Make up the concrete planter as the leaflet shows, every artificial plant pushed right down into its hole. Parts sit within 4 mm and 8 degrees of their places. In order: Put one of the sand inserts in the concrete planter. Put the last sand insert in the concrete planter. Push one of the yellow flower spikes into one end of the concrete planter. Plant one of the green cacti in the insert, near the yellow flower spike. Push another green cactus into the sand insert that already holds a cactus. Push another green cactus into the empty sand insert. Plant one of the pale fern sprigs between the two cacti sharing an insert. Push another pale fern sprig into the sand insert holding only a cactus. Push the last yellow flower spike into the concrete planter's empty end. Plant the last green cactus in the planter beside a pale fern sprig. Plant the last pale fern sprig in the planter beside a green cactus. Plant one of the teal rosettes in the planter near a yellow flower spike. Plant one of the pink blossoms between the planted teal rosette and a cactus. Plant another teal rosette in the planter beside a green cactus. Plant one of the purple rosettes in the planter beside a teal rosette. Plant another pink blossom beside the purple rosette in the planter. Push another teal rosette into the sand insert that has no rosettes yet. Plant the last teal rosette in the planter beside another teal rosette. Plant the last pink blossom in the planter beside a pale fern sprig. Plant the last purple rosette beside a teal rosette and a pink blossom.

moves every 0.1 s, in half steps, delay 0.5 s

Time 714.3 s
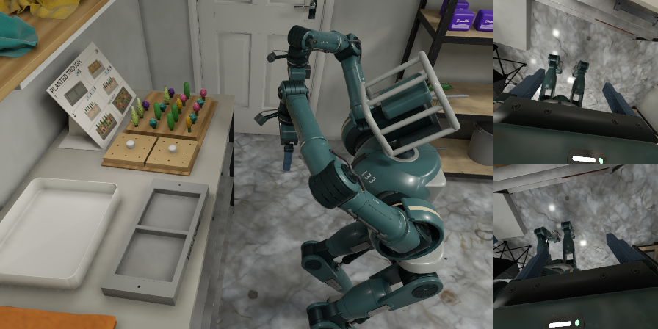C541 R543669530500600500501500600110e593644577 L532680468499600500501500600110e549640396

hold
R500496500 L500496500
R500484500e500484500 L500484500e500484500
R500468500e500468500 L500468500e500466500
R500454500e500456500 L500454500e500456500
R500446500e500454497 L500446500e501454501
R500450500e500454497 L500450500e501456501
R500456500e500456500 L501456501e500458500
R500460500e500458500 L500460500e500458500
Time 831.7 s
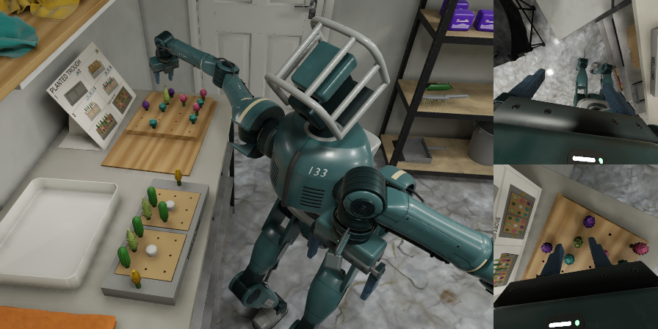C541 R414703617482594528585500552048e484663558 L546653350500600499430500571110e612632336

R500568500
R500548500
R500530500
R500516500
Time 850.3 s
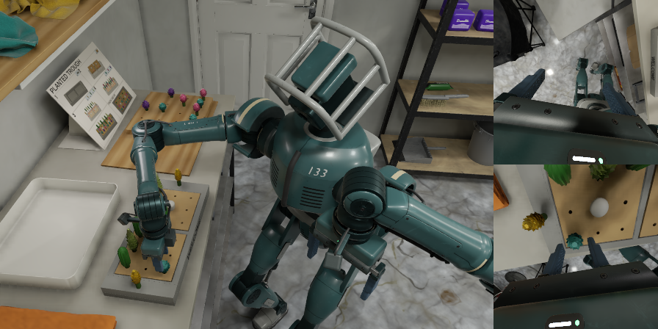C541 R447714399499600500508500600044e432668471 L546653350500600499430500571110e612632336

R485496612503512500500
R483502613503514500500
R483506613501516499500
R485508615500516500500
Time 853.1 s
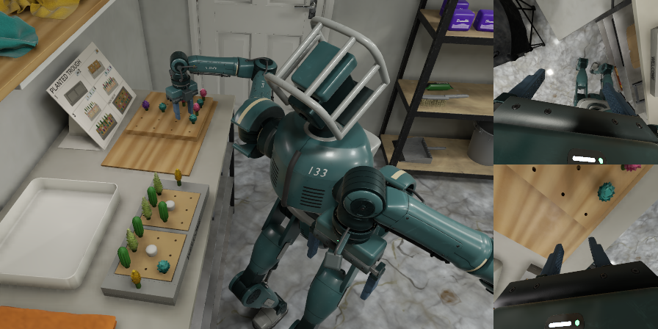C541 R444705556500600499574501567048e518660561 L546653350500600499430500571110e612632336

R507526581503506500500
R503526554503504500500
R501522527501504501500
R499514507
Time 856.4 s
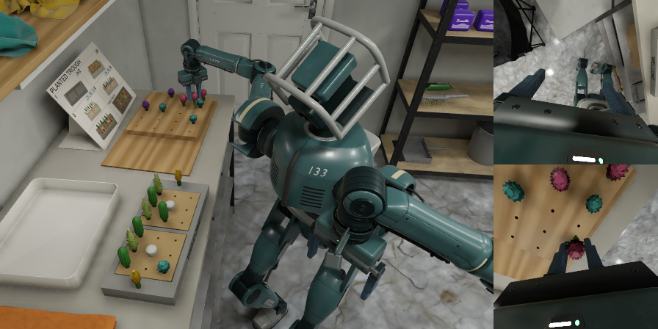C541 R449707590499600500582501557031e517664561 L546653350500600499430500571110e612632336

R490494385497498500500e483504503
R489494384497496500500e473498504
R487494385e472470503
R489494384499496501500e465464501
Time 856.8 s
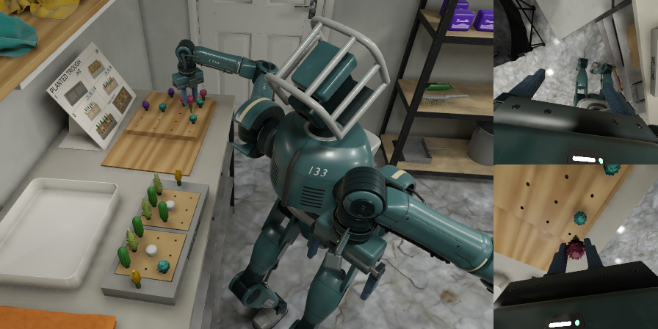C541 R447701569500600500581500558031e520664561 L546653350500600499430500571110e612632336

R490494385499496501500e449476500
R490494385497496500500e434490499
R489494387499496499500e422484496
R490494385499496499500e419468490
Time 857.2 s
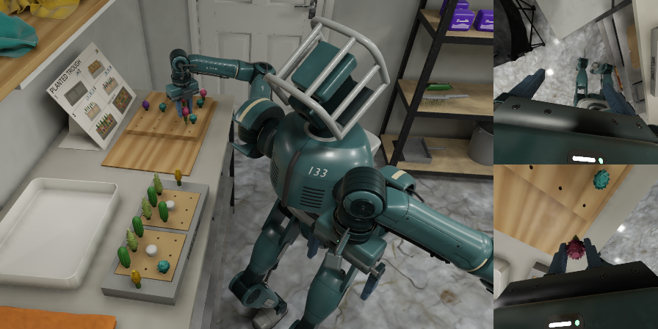C541 R445699545500600500580500560031e517665561 L546653350500600499430500571110e612632336

R490492385497496500500e412468483
R491494387497496500500e402484476
R490494385499496501500e388502468
R491494387500496500500e380514456
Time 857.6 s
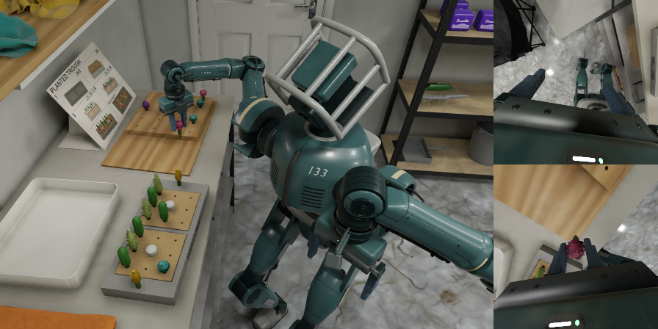C541 R443698522500600500578500562031e507659562 L546653350500600499430500571110e612632336

R491492387500496500500e375520441
R493494388499496499500e380528428
R491494387497496500500
R491492387499496501500
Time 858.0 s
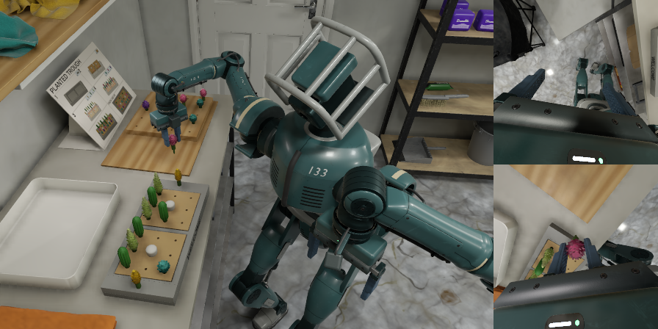C541 R441696498500600500576500565031e488654558 L546653350500600499430500571110e612632336

R491492387499496501500e398540387
R493492385500496500500e414530380
R494494387500496500500e432516381
R494494387500496500500e446498387
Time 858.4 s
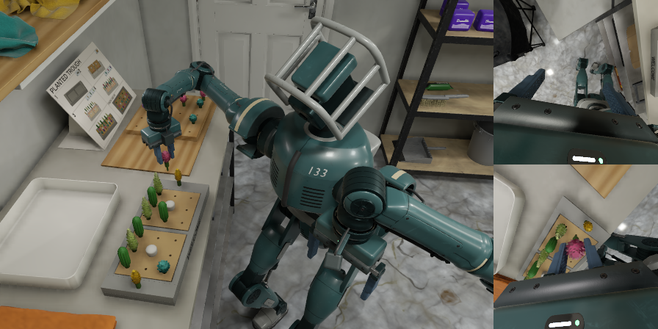C541 R439695475500600500574499567031e462658546 L546653350500600499430500571110e612632336

R494494387499496501500e460478395
R493494385499496501500e472464401 Le500496500
R493498385497496500500e481456405
R491508387497496500500e490456408
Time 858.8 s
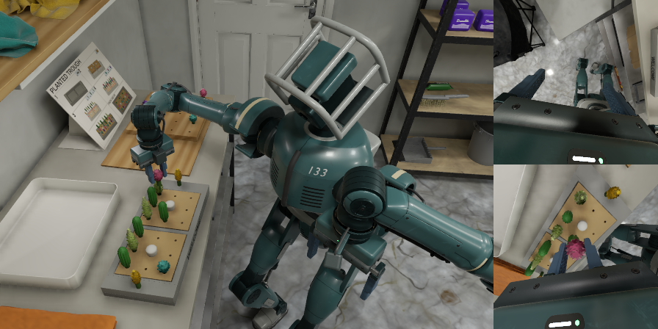C541 R437693451500600501573499569031e441666524 L546653350500600499430500571110e612632336

R493520391e496472408
R493544402499498501500e500498415
R493566417499498501500
R494578443
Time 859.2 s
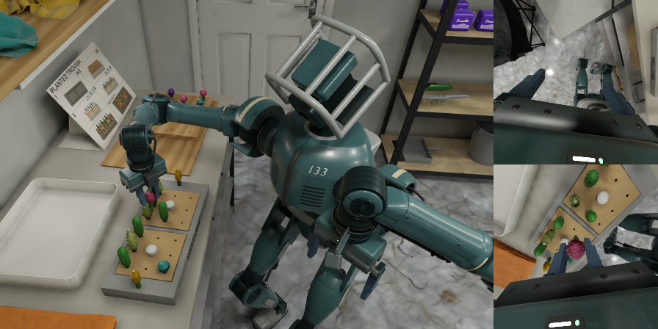C541 R436692428500600501571499571031e432663500 L546653350500600499430500571110e613631336

R497578466497498500500
R499560487
R499540496499498499500
R500518500
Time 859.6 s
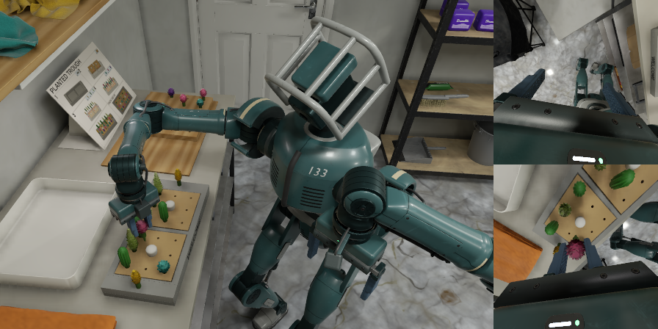C541 R435698406500600501570499572031e431657481 L546653350500600499430500571110e612632336

hold
hold
R500500500
R500502500
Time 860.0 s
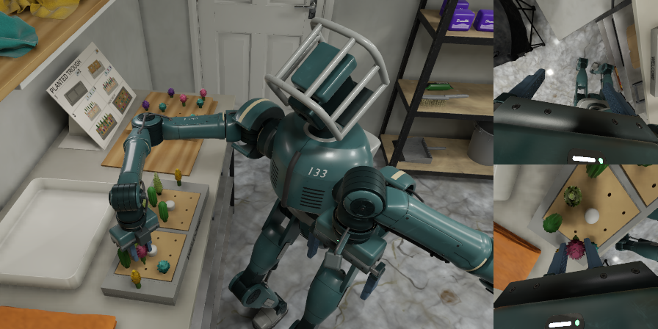C541 R434711400499600500569500573031e431663474 L546653350500600499430500571110e612632337

R499508501501500501500
R499516501
R499522501
R500524500
R500526500
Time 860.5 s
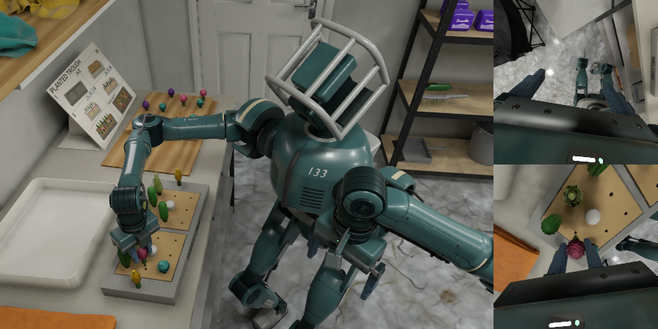C541 R434713400500600500568500573031e431665474 L546653350500600499430500571110e612632337

R500528500
R500526500
R500520500
R500512500
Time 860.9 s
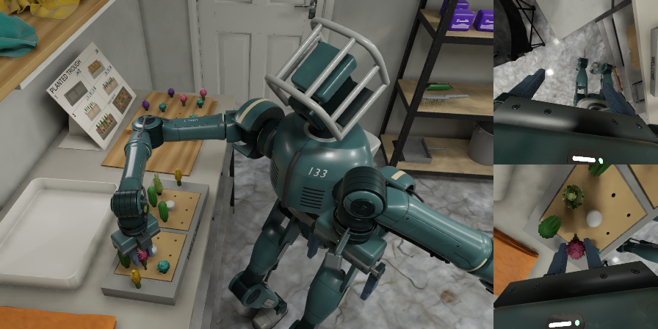C541 R434716400499600501568500573031e431666474 L546653350500600499430500571110e612632337

hold
R499508501500500500500
hold
R500508500500500500510
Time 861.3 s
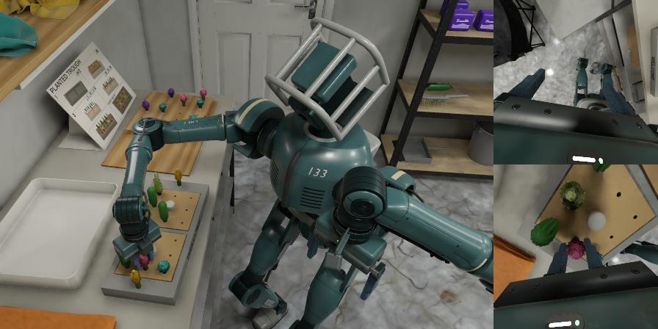C541 R434722400499600501568500573031e431668474 L546653350500600499430500571110e612632337

hold
hold
hold
R500496500
R500480500
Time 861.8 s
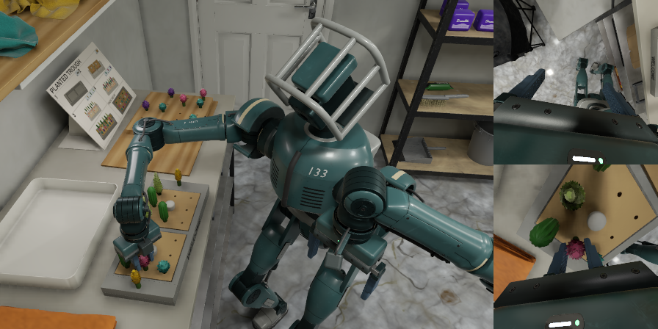C541 R434722400499600500568500573031e431668475 L546653350500600499430500571110e612632337

R499458501
R499428504501504501500
R501406510501508501500
R503396525501510501500
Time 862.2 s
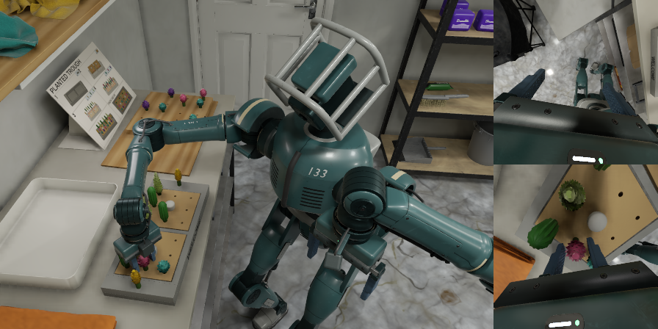C541 R434723400499600500568500573041e431669475 L546653350500600499430500571110e612632337

R503402545503512500500
R504420569503514500500
R506442591503514500500e502466578
R507470606503516500500e507470598
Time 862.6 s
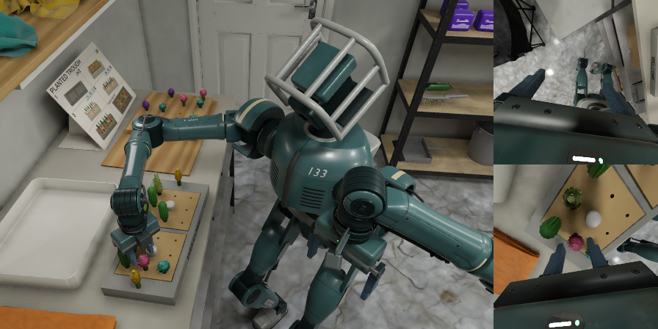C541 R434712400499600501570500572041e431665475 L546653350500600499430500571110e612632337

R507490612503518500500e513486603
R509506613504518499500
R509514613506518500500
R509518616506520500500
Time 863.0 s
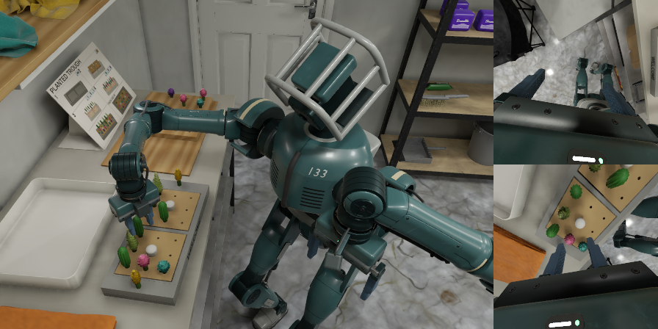C541 R435693411498600502576500565041e431658481 L546653350500600499430500571110e612632337

R507518615504520501500
R507518612503522500500
R509518613504522499500
R507518615506522500500
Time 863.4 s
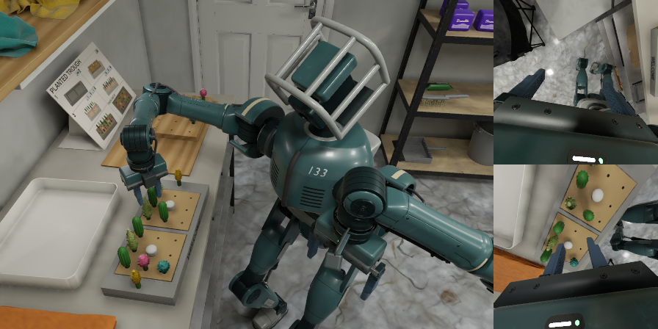C541 R436691434498600504583499555041e433655502 L546653350500600499430500571110e613632336

R507516612506522500500
R509516613504522501500
R509518613504522501500
R510518612504522501500e605504571
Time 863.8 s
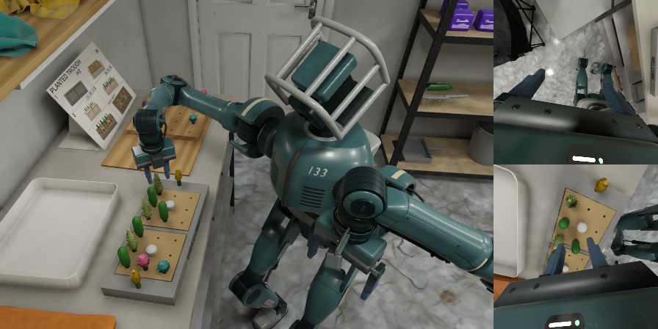C541 R438695458498600506591499542041e442660524 L546653350500600499430500571110e613632336

R507516612504522499509e615482563 Le500500500
R507516612504522499500e622458554
R507516612504522501500e622448539
R509514613506522503500e620438527
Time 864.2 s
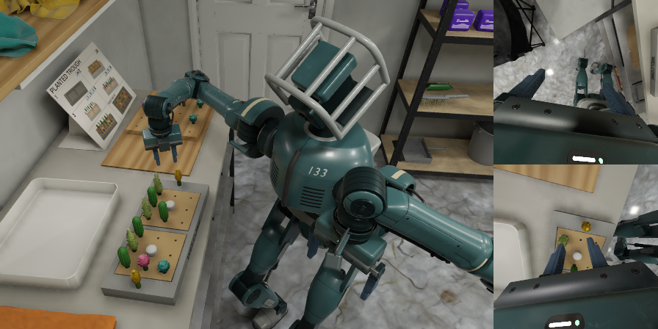C541 R440699482499600509596499527041e458665544 L546653350500600499430500571110e613632336

R509514613504520501500
R509516613504520501500
R507516612504520501500
R507516612503518500500
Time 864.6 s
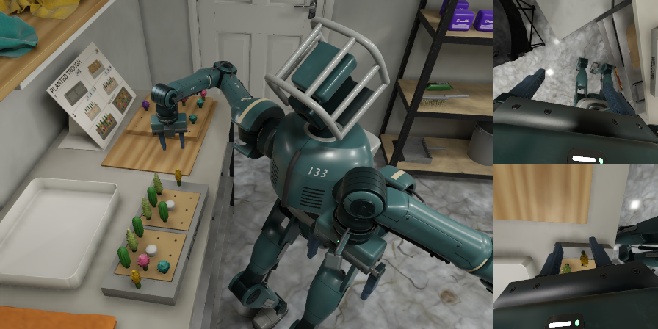C541 R442703505501599511599498511050e482663557 L546653350500600499430500571110e612632336

R509516610503518500500e552506499
R509516610504516501500e542506497
R507518612504516501500e535510499
R507518615504516501500e525522500
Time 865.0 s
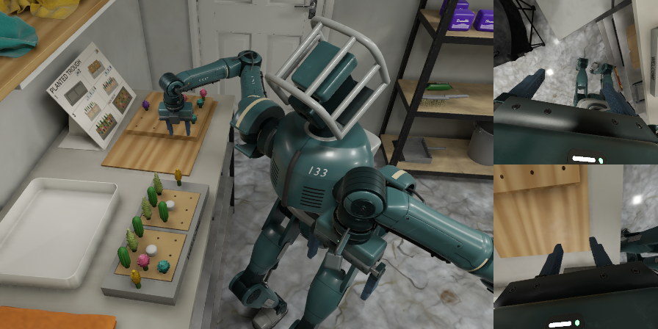C541 R443706529502599514600499496050e504654561 L546653350500600499430500571110e613632336

R507518609503514500500e514556503
R507520598503510500500e507572504
R507520583501508501500e503554500
R503518557501506501500e500520500
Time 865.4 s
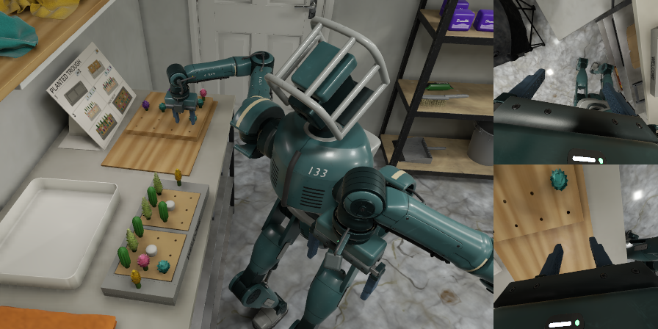C541 R445709552503599515599499484050e516655561 L546653350500600499430500571110e612632336

R501514533503504500500e497508500
R500510514e497506500
hold
hold
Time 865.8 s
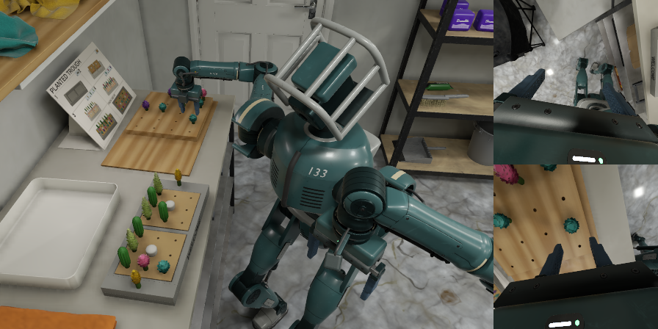C541 R447714574504599516597500475050e519664561 L546653350500600499430500571110e612632336

R499498499
hold
hold
R499512499
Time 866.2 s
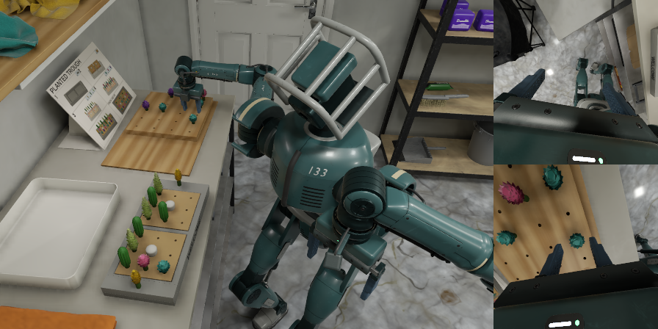C541 R448716580505598517596500472050e519667561 L546653350500600499430500571110e613632336

R500526497e504520499
R500540497499500501500e500502500
R501546499e499472501
R501538501e500466500
R500526500e500480500
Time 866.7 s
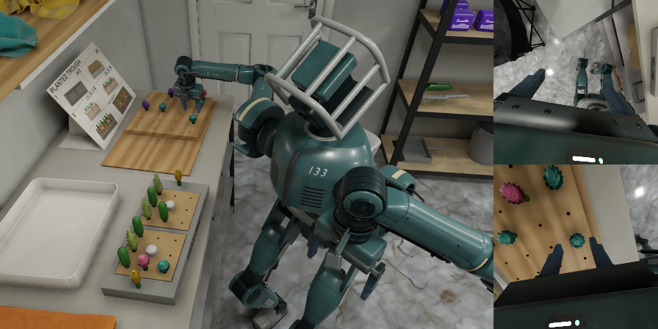C541 R447716580505598517596500472050e519667561 L546653350500600499430500571110e613632336

R500514500
hold
hold
R500498500500500500460
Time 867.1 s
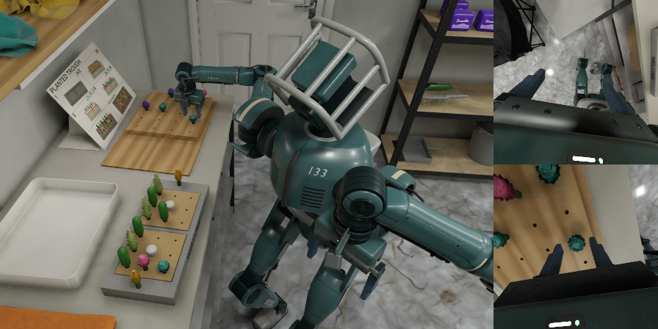C541 R447724580505599516596500472050e519666561 L546653350500600499430500571110e612632336

R500500500499500499460
R500500500499500499460
R500500500500500500464
R500498500
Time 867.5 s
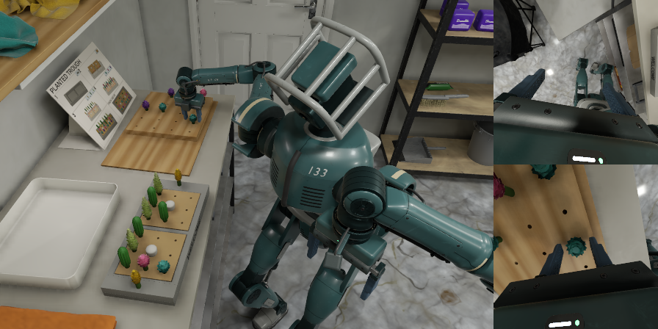C541 R447727580504599516596500472050e519664561 L546653350500600499430500571110e612632336

R500484500
R500468500
R501464499500498500500e499468499
R500468497500496500500e500434494
